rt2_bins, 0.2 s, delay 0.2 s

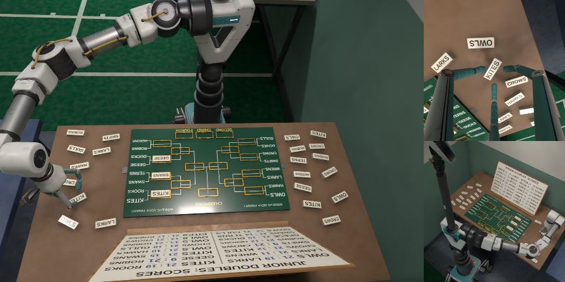R 520 -618 846, 0 1 -100, -94 -35 0, 48, tips 0 -30 199, 26 15 199, -27 15 199. Base. Camera 887 -286 1743, -47 18 -87, 23 97 8

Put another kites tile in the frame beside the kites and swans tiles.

0 128 128 119 128 128 128 185 128 128 128 128 128 128 128 128 128 128 128 128
